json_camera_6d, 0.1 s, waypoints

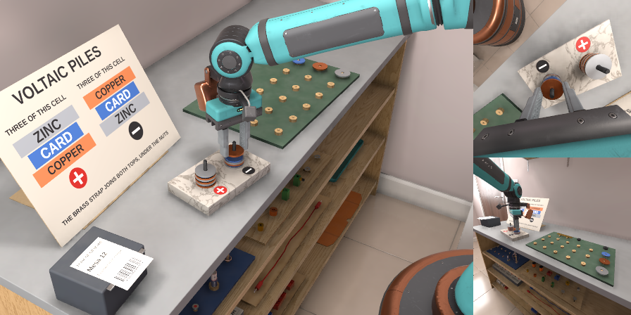R -5 -23 1224, 0 81 59, -83 32 -45, 40. Camera 775, 1 -81 -59
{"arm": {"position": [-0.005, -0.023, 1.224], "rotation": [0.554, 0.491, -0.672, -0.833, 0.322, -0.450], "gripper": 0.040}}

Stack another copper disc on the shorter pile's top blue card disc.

{"arm": {"position": [-0.005, -0.013, 1.231], "rotation": [0.554, 0.496, -0.669, -0.833, 0.319, -0.453], "gripper": 0.030}}
